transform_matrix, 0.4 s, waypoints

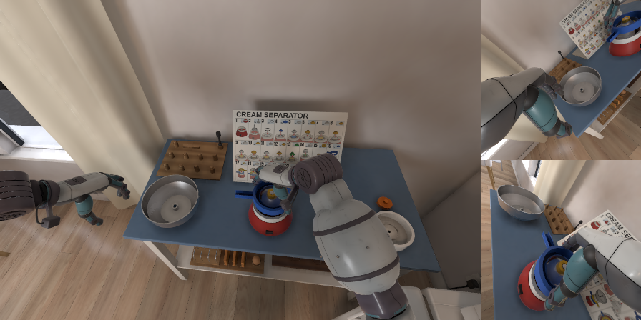R 546 -321 148, 1 1 -100, 83 56 2, 119, tips 22 -15 151, 30 130 153, 6 127 155. L 520 169 220, 0 0 -100, -87 50 0, 76, tips 21 -9 153, 34 -106 154, 9 -106 154. Base. Camera 147 -222 810, 65 -1 -76, -8 -99 -6
right matrix: -0.561 0.828 0.015 0.546 0.828 0.561 0.006 -0.321 -0.003 0.016 -1.000 0.148; gripper: 0.119; thumb: 0.022 -0.015 0.151; index: 0.030 0.130 0.153; middle: 0.006 0.127 0.155
left matrix: -0.497 -0.868 0.002 0.520 -0.868 0.497 0.001 0.169 -0.002 -0.001 -1.000 0.220; gripper: 0.076; thumb: 0.021 -0.009 0.153; index: 0.034 -0.106 0.154; middle: 0.009 -0.106 0.154
base: 0.000 0.000 0.000

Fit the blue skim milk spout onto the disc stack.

right matrix: -0.561 0.828 0.015 0.546 0.828 0.561 0.008 -0.321 -0.002 0.017 -1.000 0.130; gripper: 0.109; thumb: 0.021 0.012 0.156; index: 0.029 0.112 0.158; middle: 0.006 0.116 0.156
left matrix: -0.491 -0.871 0.011 0.521 -0.871 0.491 0.001 0.170 -0.006 -0.009 -1.000 0.220; gripper: 0.077
